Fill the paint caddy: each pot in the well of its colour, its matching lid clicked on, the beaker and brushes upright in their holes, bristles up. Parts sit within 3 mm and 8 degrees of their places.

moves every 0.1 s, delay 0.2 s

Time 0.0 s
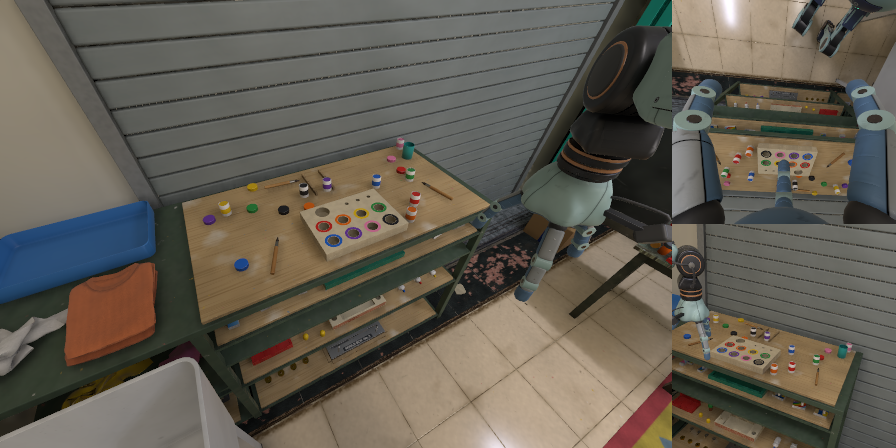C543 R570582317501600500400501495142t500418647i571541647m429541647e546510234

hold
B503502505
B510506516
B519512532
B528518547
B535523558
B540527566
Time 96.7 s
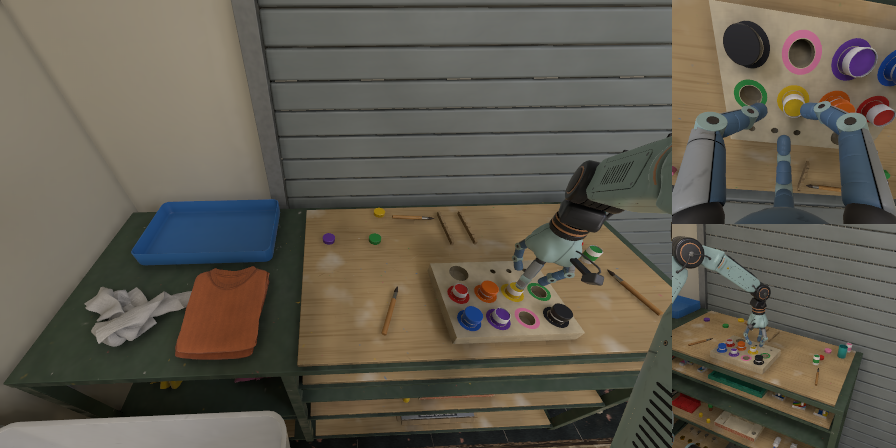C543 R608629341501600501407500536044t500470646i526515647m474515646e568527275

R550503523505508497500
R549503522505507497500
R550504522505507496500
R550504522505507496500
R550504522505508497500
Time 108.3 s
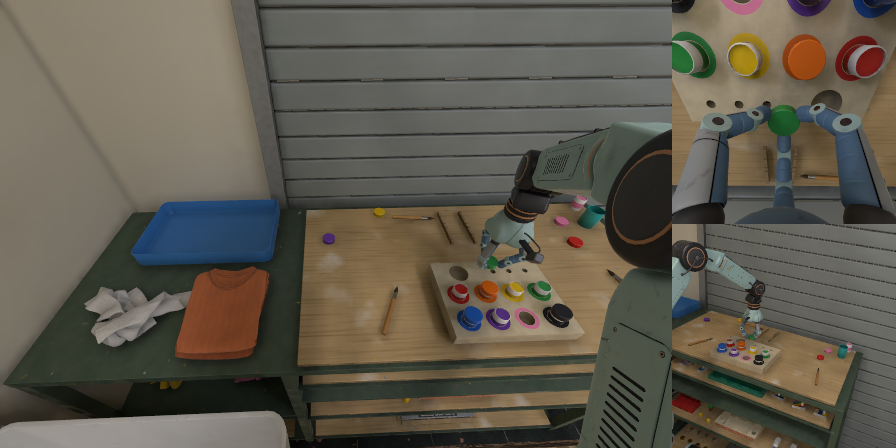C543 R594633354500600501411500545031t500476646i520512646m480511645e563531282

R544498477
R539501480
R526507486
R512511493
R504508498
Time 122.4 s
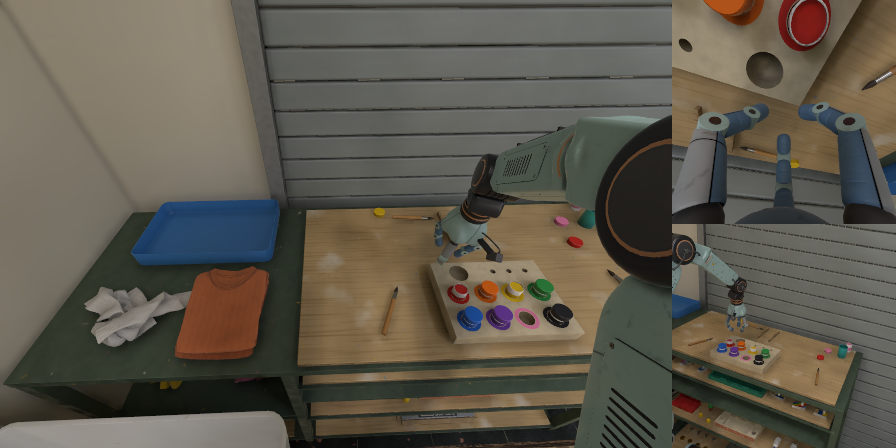C543 R564632363494598518401492512040t500471647i524514646m476514646e555526276

R474506548507501503500
R474506548507501503500
R473505548507501503500
R474505548507501503500
R474505548507501503500
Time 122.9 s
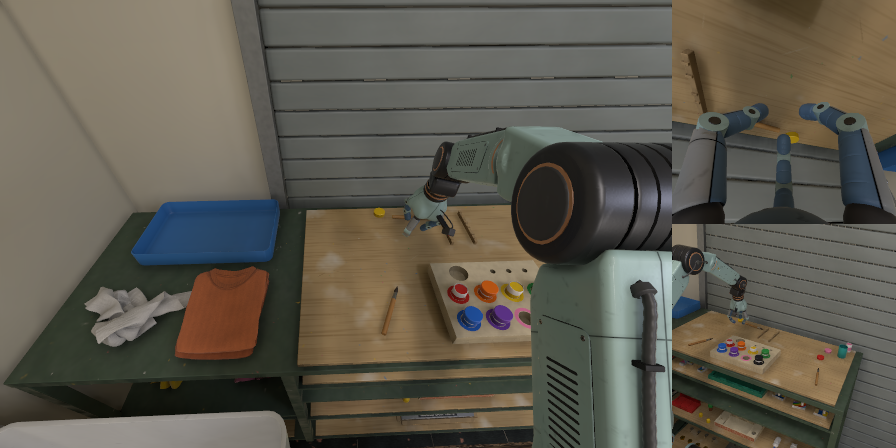C543 R550635390490595528402485513041t500471647i524514646m475514647e551538291

R474506548506501503500
R474506548506501502500
R476506545507502502500
R478507540506501503500
R486511527504501502500
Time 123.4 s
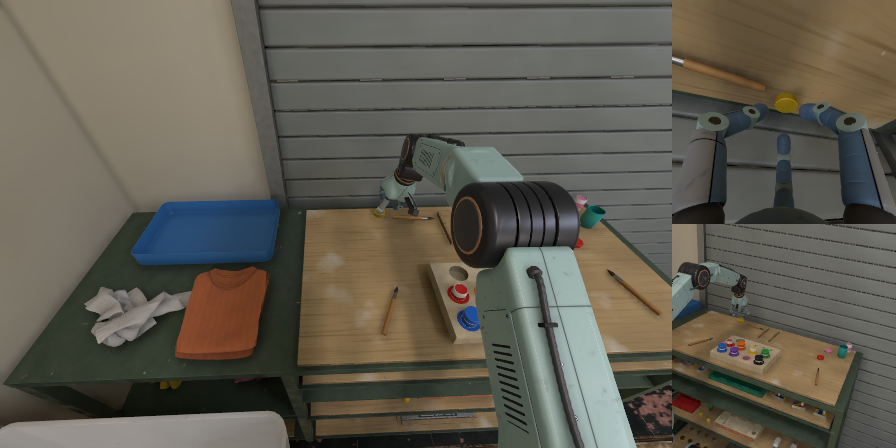C543 R536637413486592537403480512041t500471647i524514646m475514647e547558306

R494514514
R498508505502500500500
R500503501
hold
hold
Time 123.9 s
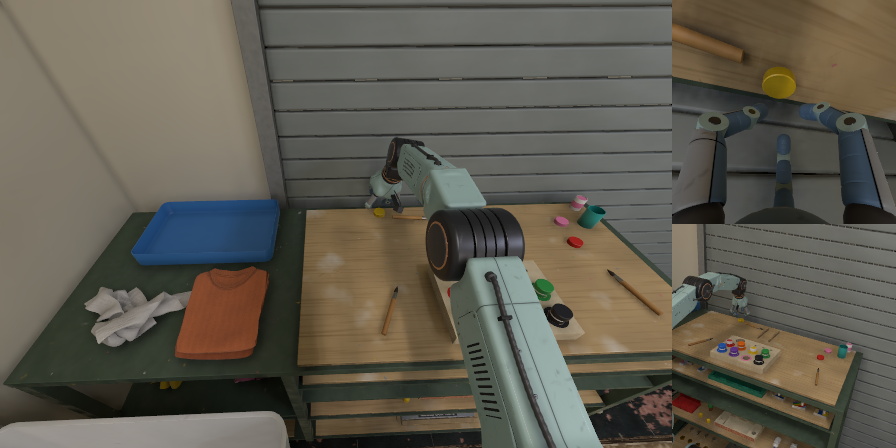C543 R529642426485589543403477513041t500471647i524514646m475514647e544574313

R500494501
R500487501t500506500i495497500m505497500
R500482501t500512500i490494500m511494500
R501482502t500512500i490494500m511494500
R501495503t500504499i495497498m506497498
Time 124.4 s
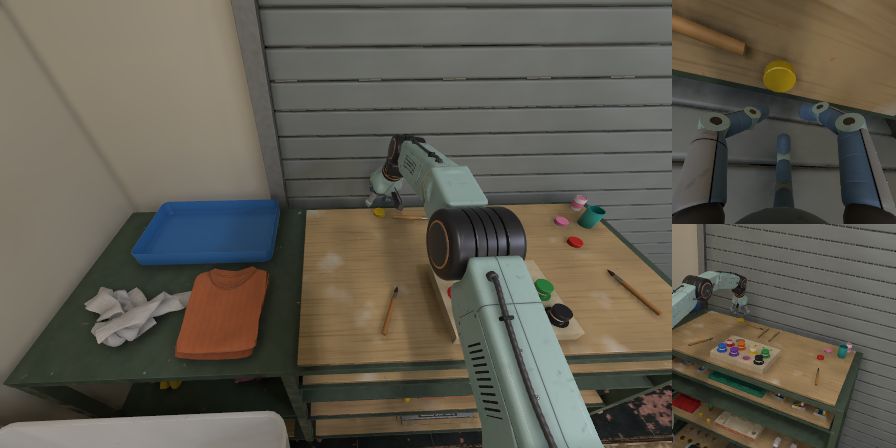C543 R529639426485589543403477513040t500472647i524514646m476514647e544573313

R501510505t500517492i479488488m521488487
R500523506t500506498i493496497m507496497
R500529505t500516492i481489489m519489488
R500525502t500495504i506504505m494504505
R501517500t500499501i500500501m500500501
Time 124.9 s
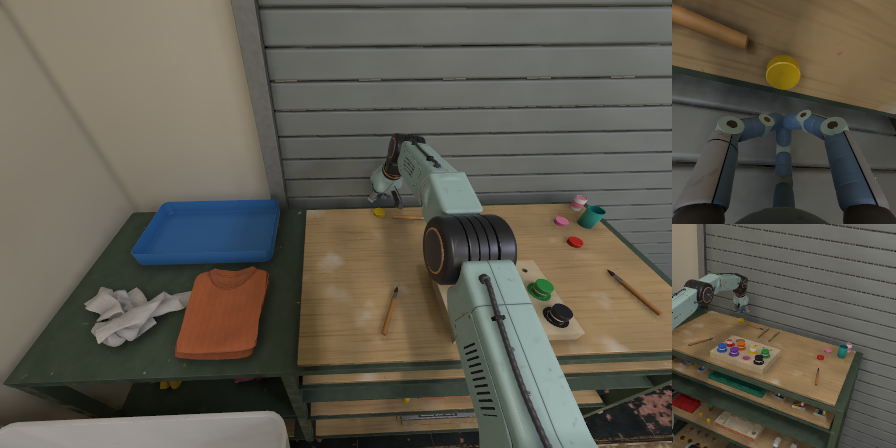C543 R530640428485589543403477513000t500491643i506503641m494503641e544578314

R502508495498500499500t500493503i507505504m493505504
R504503489495500498500t500496502i504503503m495503503
R506500483492500497500t500497502
R508500478490500496500
R509500476488500496500t500503499i497498499m503499499
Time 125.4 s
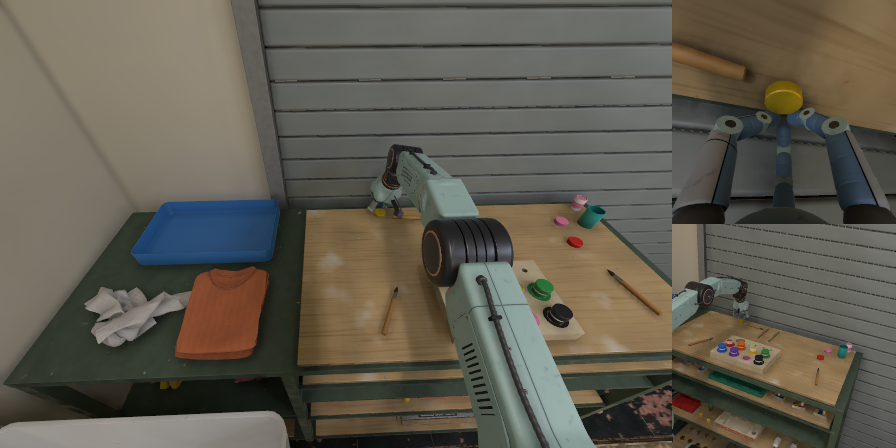C543 R531648425486591539403480514012t500485646i512507646m488506646e544581315

R509499476488501496500t500506497i493495496m508496496
R509501476488500496500t500499500i501500500m500501500
R508501476489500496500t500498501
R507501481491500496500m495502502
R504499486493500497500
